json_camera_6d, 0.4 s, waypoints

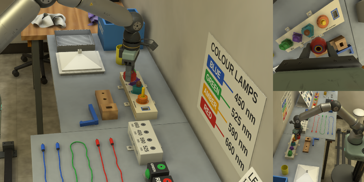R -27 -62 1790, -6 86 51, -20 49 -85, 49. Base. Camera 1002, 6 -85 -52
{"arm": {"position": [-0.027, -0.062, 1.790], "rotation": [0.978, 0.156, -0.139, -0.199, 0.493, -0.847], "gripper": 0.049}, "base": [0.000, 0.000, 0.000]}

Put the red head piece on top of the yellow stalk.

{"arm": {"position": [0.025, -0.043, 1.764], "rotation": [0.958, 0.195, -0.211, -0.281, 0.483, -0.830], "gripper": 0.041}, "base": [0.000, 0.000, 0.000]}
